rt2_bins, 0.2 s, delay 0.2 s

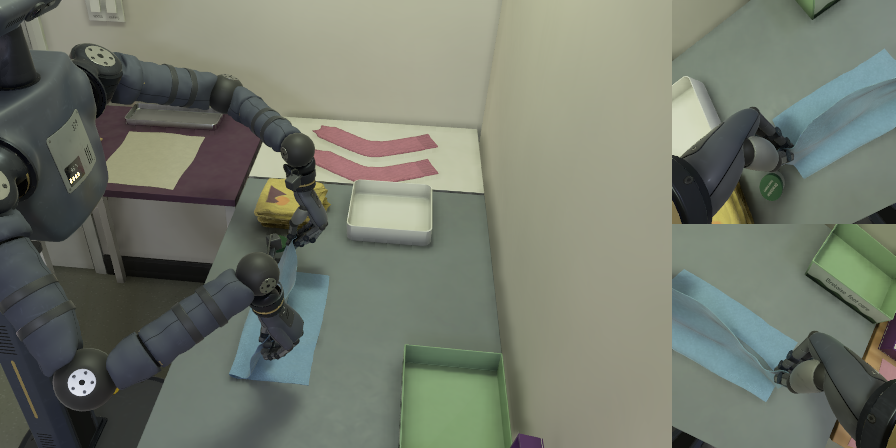R 495 -130 102, -50 17 -85, 87 6 -49, 0, tips 15 40 125, 21 50 126, 4 49 126, -13 47 122, -27 49 110. L 499 159 108, -49 -17 -86, -87 6 49, 0, tips 14 -37 125, 21 -48 125, 4 -47 126, -13 -47 122, -27 -49 109. Base. Camera 718 -981 1042, -9 79 -60, 99 12 1

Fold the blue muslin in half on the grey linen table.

0 115 128 136 129 115 129 255 128 128 128 128 128 128 128 128 128 128 128 128 128 128 128 115 128 136 128 115 127 254 128 128 128 128 128 128 128 128 128 128 128 128 128 128 128 128 128 128
